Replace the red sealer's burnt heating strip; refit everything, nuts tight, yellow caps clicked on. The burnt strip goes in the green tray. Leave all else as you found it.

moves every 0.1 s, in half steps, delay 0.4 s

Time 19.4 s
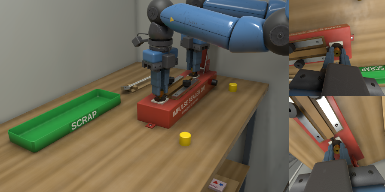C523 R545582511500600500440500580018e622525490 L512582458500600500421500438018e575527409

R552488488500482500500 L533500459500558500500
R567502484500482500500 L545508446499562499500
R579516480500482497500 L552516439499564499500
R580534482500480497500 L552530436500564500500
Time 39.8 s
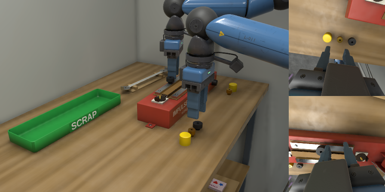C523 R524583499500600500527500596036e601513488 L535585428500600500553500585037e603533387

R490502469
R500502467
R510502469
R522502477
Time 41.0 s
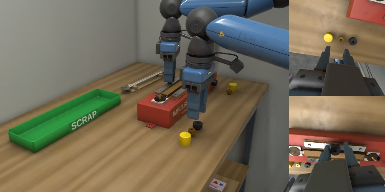C523 R524583489499600500527501596037e603514484 L534585428500600500553500585037e603533387

R514504535
R503504538
R491504533
R481504523
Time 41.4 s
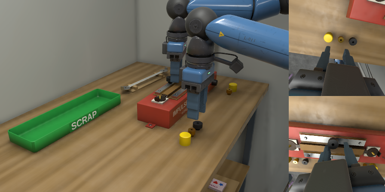C523 R529583490500600499526501597038e608518484 L535585427500600500553500585037e603533387

R472504515 L496502499500500500500
R469504507
R472504501
R472502501
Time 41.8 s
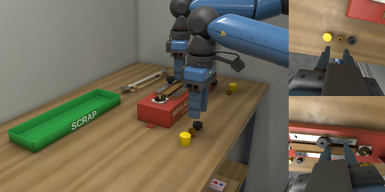C523 R529583497500600499527501596036e607517486 L535584428500600500553500585037e603533387

R474502498
R473500494 L500500500
R475500485
R481502477
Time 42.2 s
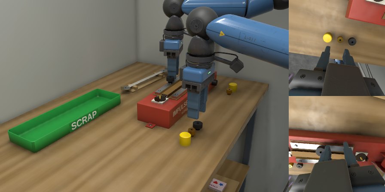C523 R524583499501600500527500596036e601512488 L534585428500600500553500585037e603533387

R489502468
R502502466
R512502470
R523502475
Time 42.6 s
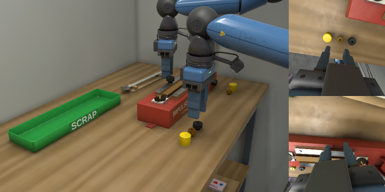C523 R518583498500600501527499596036e596508487 L534585428500600500553500585037e603533387

R532502486
R535502495
R532502497
R527502498
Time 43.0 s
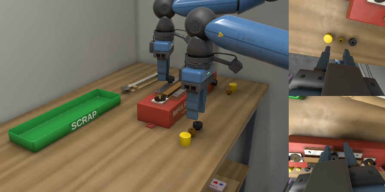C523 R518583492499600500527500596037e597509485 L534585428500600500553500585037e603533387

R521502498501500499463
R501504496
R483502495
R483500495
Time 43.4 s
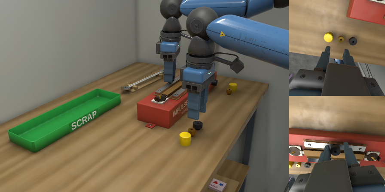C523 R524583490499600500527501596037e603514484 L535585428500600500553500585037e603533387

R492500503500492500500
R492500503500450500500
R493500502501408501500
R493500502499388501500
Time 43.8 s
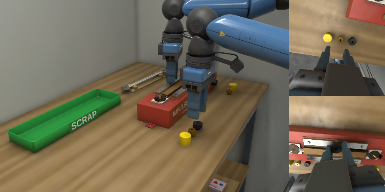C523 R523584488500600500527500596025e601513483 L535585428500600500553500585037e603533387

R492500500499382501500
R493500499499382501500
R493500496499384501500
R494500495499384501500
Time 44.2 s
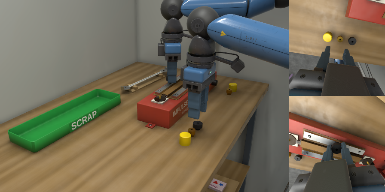C523 R523584489501600500470500595025e601513483 L535585428500600500553500585037e603533387

R496500493499382501500
R498500493499382501500
R498500493497382500500
R501500493497382500500
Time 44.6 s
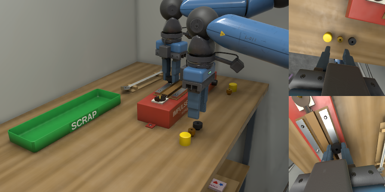C523 R522584490501600501407500537025e601512483 L535585428500600500553500585037e603533387

R501498493499382499500
R504494493499384499500
R505492494499392499500
R505494494499432499500
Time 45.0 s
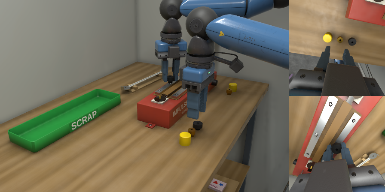C523 R522584489500600501413500451025e601512483 L534585428500600500553500585037e603533387

R507496496499476499500
hold
hold
hold
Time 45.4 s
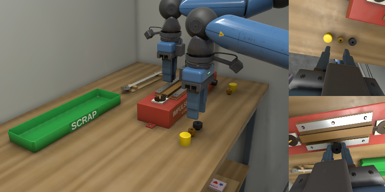C523 R521583489500600501467500405025e601513483 L534585428500600500553500585037e603533387

hold
L504498498
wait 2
L503498500
hold
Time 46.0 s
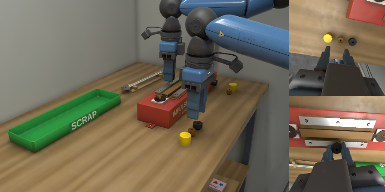C523 R521582489499600500469500405025e601513483 L534585428500600500553500585037e603533387

hold
R507494498
R510490498500502497500 L501496501500502500540
R517482499500518497500 L500484511500516500540
R524476503500536500500 L500474527500532500540
R543476507500556500500 L495472550500548500540
R561480508500572500500 L492476570500562500530
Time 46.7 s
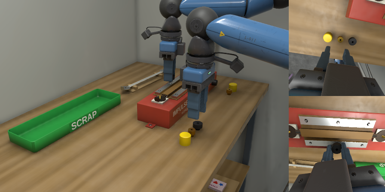C523 R522582489500600500469500405025e601513483 L535585428500600500553500585037e603533387

R580484511500578500500 L489484591500568500500
R594492514500578500500 L488494607500568500500
R601506515499580499500 L488498612500568500500
R601520515499580499500 L490498611501568501500
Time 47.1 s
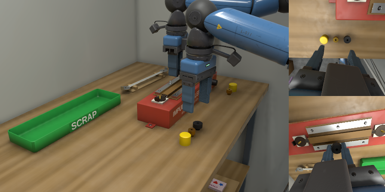C523 R531576490500600500434500425025e611520483 L534579438500600500579500561088e597533391

R597538514500578497500 L490498608503568500500
R591554514501580499500 L489500602501568499500
R575570510501580499500 L490500584500568500500
R557578507500576500500 L492500564501564501500
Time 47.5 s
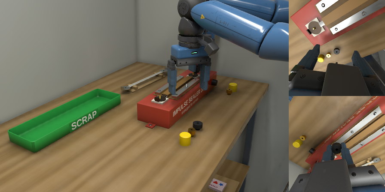C523 R550576492499600500405499469025e631529483 L531578459500600499598500519090e585531405

R537570504500560500500 L494508541501550501500
R521554501500540500500 L497518524501534499500
R508536500500520500500 L497532509501518499500
R503524500 L499540501
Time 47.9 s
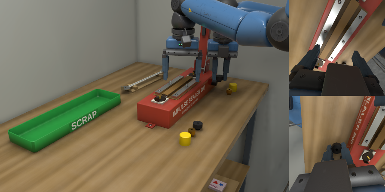C523 R568590495500600500404500529025e648533481 L529578480500600499595500467090e578525418

R500514500 L501534499
R500506500500500500512 L501522499
R500502500 L501514499
L500508500500500500489
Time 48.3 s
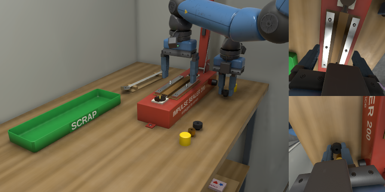C523 R572601495500600500415500553025e650533481 L529584485500600500585500447090e576524421

hold
L500502500500500500500
hold
hold
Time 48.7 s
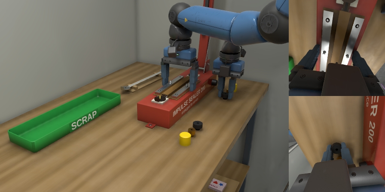C523 R572602495500600500415500553025e650533481 L529588485500600500585500447089e576524421

L500502500500500500494
hold
hold
R500488500 L501496499
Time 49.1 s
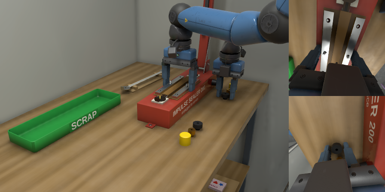C523 R572602495500600500415500553037e650533481 L529588485500600500585500447083e576524421

R501474501500504500500 L503488500
R500456503501524501500 L503474500
R500442506502546504538 L503466500
R499426510502572504500 L501470499
R498416514502594504500 L503480497
R496412519500602506500 L506490497
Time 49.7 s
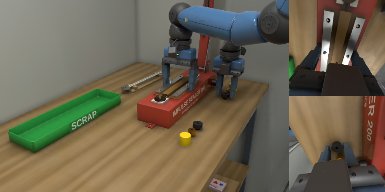C523 R572598496500600500417500556037e651533481 L529587485500600500585500447083e577524420

R498414520499602507500 L510496495
R498424520499604507500 L518496489
R499438516496600507500 L528496482
R500456508497578506500 L539498476
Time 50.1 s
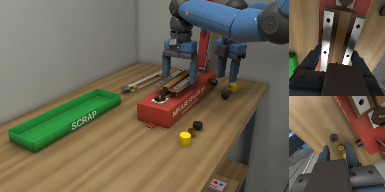C523 R572581498497600502463497593057e651533481 L530582484500600500585500447083e577525420

R500472503499554504500 L550498470
R500486500499528501500 L558498464
L564500461
R500500500500500500500 L558506464
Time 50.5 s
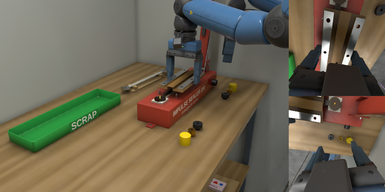C523 R571565502493600504542499591075e649533482 L536581481500600500585500447083e582527415

L548512469
L539520476
L529530483
L519540488
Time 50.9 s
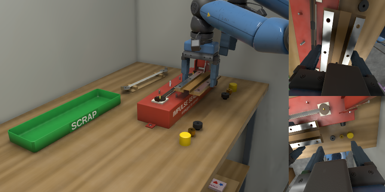C523 R571563502493600505553500585075e648533482 L549582473500600500585500447083e590531405

L510548493
L506550497
L503548500
L500540500
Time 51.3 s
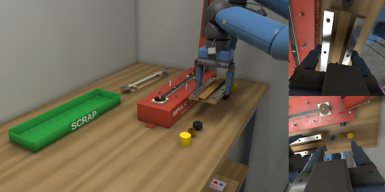C523 R571563502493600505553500585075e648533482 L555587469500600500585500447083e595533399

L499530501
L500520500
L500514500
L501508499
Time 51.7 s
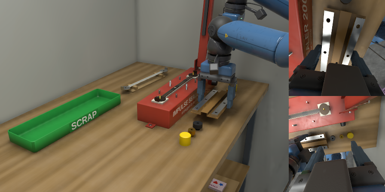C523 R571563502493600505553500585075e648533482 L556599468500600500585500447083e595533399

L500504500500500500510
L500500500500500500507
L500500500
hold
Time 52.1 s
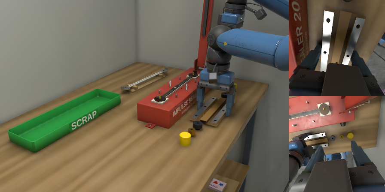C523 R571563502493600505553500585075e648533482 L556603468500600500585500447083e595533399

hold
hold
hold
hold
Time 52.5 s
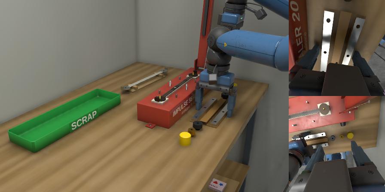C523 R571563502493600505553500585075e648533482 L556603468500600500585500447090e594533399

hold
hold
L499500499
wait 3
L500490500
L500476500
L500458500
L500444500500500500460
